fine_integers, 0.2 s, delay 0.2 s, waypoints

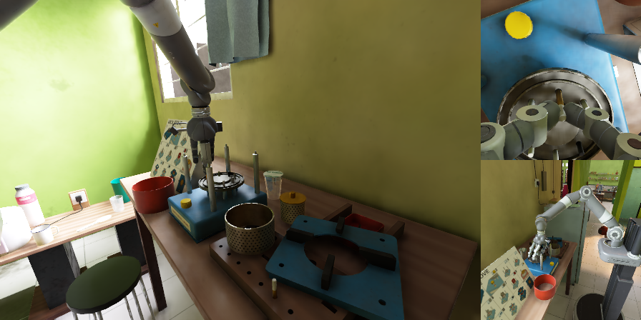R 647 145 173, 3 8 -100, 51 85 8, 0, tips 0 -12 175, 30 94 176, 0 11 178, -30 94 177. Base. Camera 233 -449 400, 67 69 -28, 70 -71 -7
64650,14497,17324,8346,30166,1339,10,0,-1217,17476,3034,9436,17642,0,1123,17792,-3034,9444,17667,0,0,0

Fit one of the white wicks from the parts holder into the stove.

64652,14513,16466,8349,30168,1321,0,0,1519,15946,3034,9539,17640,0,-3164,14976,-3034,9435,17674,13,0,-4
